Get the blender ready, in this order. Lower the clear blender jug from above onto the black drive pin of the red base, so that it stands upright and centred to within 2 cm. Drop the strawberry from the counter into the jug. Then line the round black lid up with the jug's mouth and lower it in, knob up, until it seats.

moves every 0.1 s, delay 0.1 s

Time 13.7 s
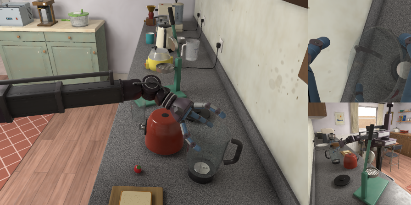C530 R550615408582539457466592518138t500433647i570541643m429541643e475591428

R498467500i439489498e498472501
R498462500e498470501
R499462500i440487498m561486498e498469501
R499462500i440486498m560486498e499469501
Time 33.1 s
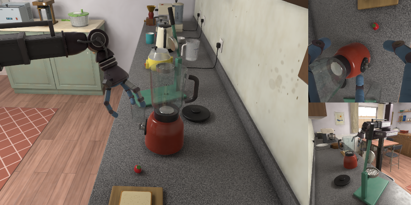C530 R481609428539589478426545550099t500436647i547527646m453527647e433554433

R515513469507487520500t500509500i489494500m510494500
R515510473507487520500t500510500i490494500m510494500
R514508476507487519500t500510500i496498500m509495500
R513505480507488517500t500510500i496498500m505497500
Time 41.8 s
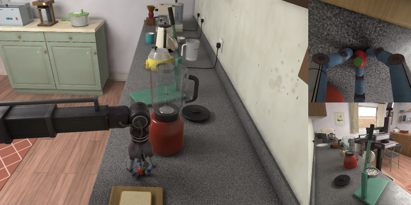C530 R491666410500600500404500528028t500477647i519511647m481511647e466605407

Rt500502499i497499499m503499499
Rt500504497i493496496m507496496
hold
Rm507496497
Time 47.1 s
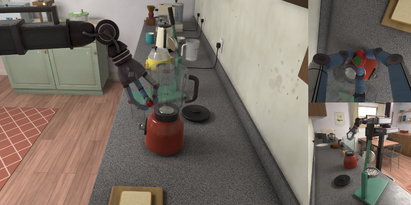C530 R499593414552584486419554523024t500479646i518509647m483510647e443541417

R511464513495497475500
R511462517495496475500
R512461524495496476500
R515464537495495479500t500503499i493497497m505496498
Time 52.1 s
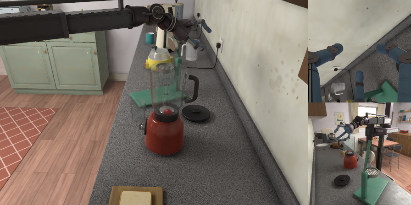C530 R556569505586545526457589487070t500457647i537522647m463521647e482541478

R505499508500498499500
hold
hold
hold
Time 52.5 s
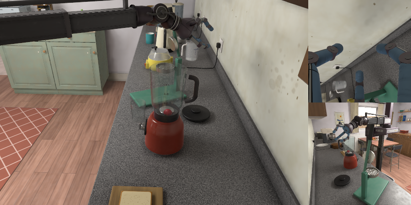C530 R558568508585544528458590486070t500457647i537522647m463521647e483541479

hold
R500502500
R500506500e500506500
R500510500e500511500
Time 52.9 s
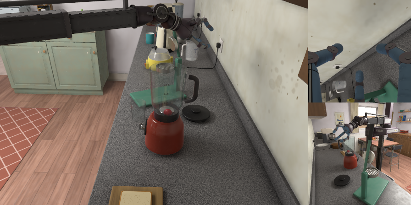C530 R558569508585544528458590486070t500457647i537522647m463521647e483541479

R500516500e500516500
R500520500e500521500
R500526500e500525500
R500530500e501528500
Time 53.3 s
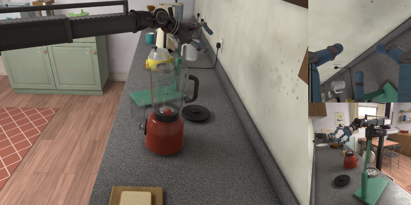C530 R558575508585544528458590486070t500457647i537522647m463521647e483547479

R500535500e501530500
R500538500e502531500
R500537500e502531500
R500536500e501531500
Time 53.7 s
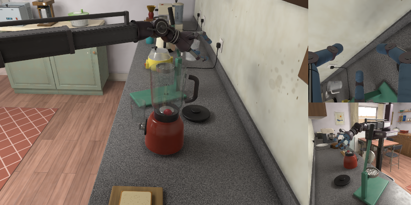C530 R558584508585545528457589486070t500457647i537522647m463521647e483555479

R500534500e500531500
R500535500e501531500
R500534500e500531500
R500534500e500531500
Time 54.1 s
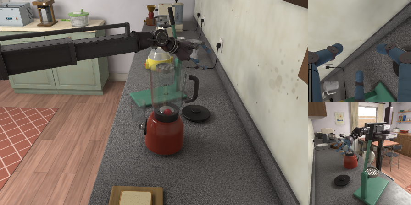C530 R558594508585546528456589486070t500457647i537522647m463521647e484565479

R500534500e500531500
R499534500e500531500
R499535500e500531500
R499533501e500531500
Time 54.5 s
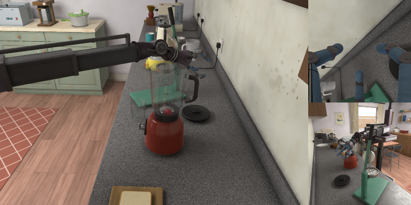C530 R558604508585546527457589486070t500457647i537522647m463521647e484575479

R500533501e500531500
R500533501e501531500
R500534500e501531500
R500534500e501531500
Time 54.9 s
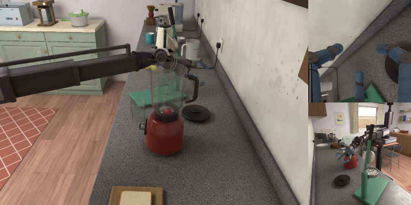C530 R558615508585546528457589486070t500457647i537522647m463521647e484587479

R500534500e501531499
R500535500e501531500
R500534500e501531500
R500534500e501531500
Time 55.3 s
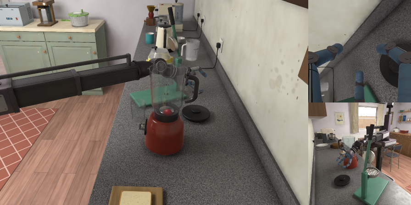C530 R558624508585546528457589486070t500457647i537522647m463521647e484595479

R500534500e501531500
R500534500e500531500
R500534500e500531500
R500533500e500531499
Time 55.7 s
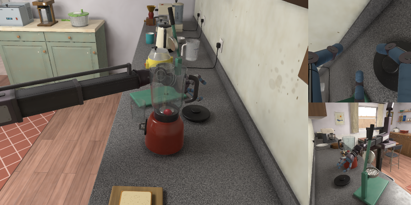C530 R558634508585546528457589486070t500457647i537522647m463521647e484605479

R500534500e500531500
R500533500e500531499
R500531500e500531499
R500527500e498531499
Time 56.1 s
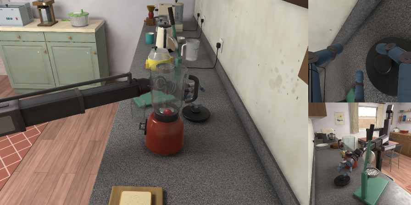C530 R558644508585546528457589486070t500457647i537522647m463521647e484615479

R500522500e498525499
R499517500e499518499
Re500511500
R499505500
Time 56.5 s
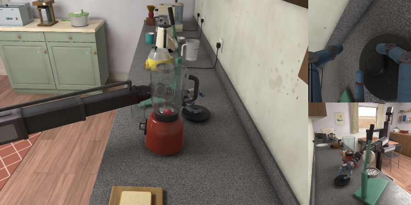C530 R558651508585544528458590486070t500457647i537522647m463521647e483623479

R500502500
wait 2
R500502500
R500507500e500507499
R500513500e500513500
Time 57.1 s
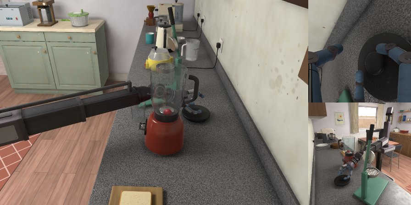C530 R558652508585544528458590486070t500457647i537522647m463521647e483624479

R500516500e500516500
R500513500e500513500
hold
hold
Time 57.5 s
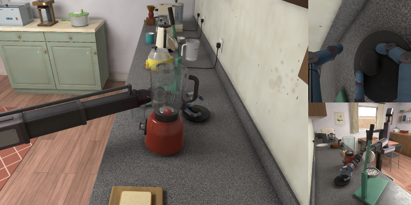C530 R558656508585544528458590486070t500457647i537522647m463521647e483629479

hold
hold
Rt500505500i496498500m505498500
Ri495498500
Rt500506500m505498500
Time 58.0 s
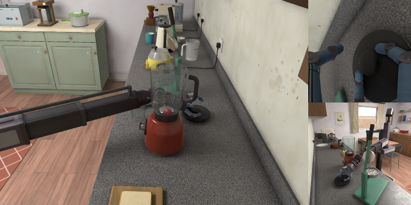C530 R558656508585544528458590486065t500459647i536520647m465520647e483629479

Rt500506500i495498500m505497500
Rt500502499i498499499m503499499
Rt500509497i488493496m513493496
Rt500516495i478488492m522488491
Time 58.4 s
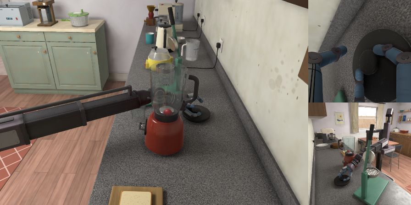C530 R558657508585544528458590486056t500465646i532518647m468518647e483629479

Rt500518494i474486490m526486489
Rt500510496i478490491m522490491
Rt500488504i499504501m500504501
Rm502509502
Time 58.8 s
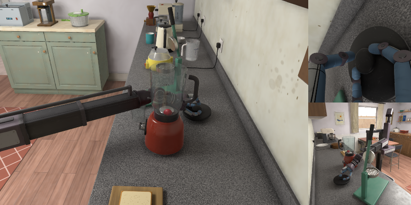C530 R558657508585544528458590486041t500479642i531510645m469509645e483629479

Ri499507502m502510502
Ri496505501
Ri495504500m504503499
Ri494502499m505502499
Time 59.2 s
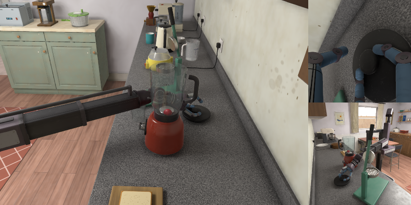C530 R558656508585544528458590486055t500467646i532518648m468518648e483629479

Ri494501499m505501499
Ri494500499m506500499
R500499500i493499499m507499499
R500497500e500497500
R500494500i492498498m508498498e500493500
R500489500e500488500
R500484500i491497498m509497498e500484500
